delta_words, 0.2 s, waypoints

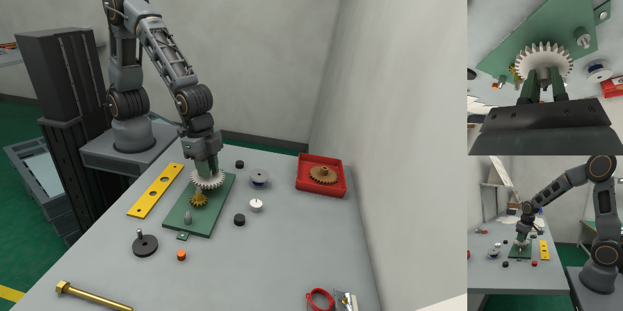R -48 403 568, 20 97 -16, 62 0 78, 23. Base. Camera 482, 3 53 85, 100 -5 0

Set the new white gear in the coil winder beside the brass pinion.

R down 17 away 1 close 23 B500500500
